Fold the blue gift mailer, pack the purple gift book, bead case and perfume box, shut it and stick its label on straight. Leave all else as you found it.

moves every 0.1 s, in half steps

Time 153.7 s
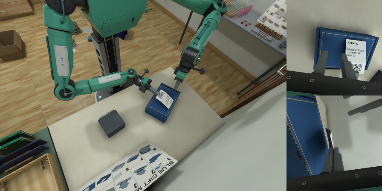C558 R536670360584518448515402490000e404651353 L562659370497598481447482417030e611588459

R498500500
hold
hold
R494514501
R490530503500498500500
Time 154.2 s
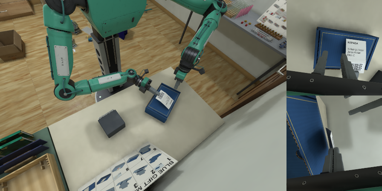C558 R535671360584518448515402490000e403651354 L562659370497598481447482417030e611588459

R487534504
R487530504 L496502497
R489526505 L488512482505498497500
R491524505 L479524463509498495500
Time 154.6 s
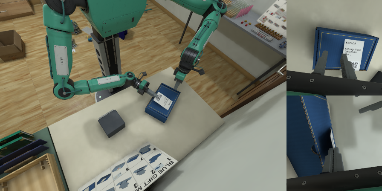C558 R533677361584518449515402491000e401652356 L562660369497598482447483417030e610589456

R493514503 L473530452511500493500
R496504501 L472530454511500493500
L474530454509500493500
L474530456509500493500
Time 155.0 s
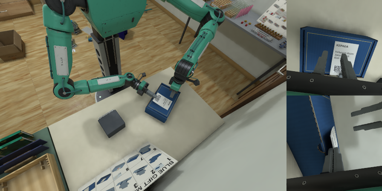C558 R532680361584518449515402490000e401652357 L557667359501599490447492415030e603593441

L475532460509500493500e461512434
L481536465507498495500
L487540478
L495540495500500498500
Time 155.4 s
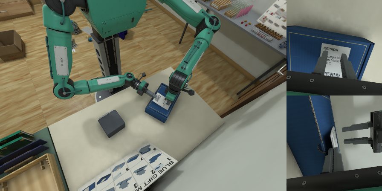C558 R532680361584518449515402490000e401652357 L552676350506600496448500415030e595597430

L500530502
L499520504
L500516502500500500500
L500514502
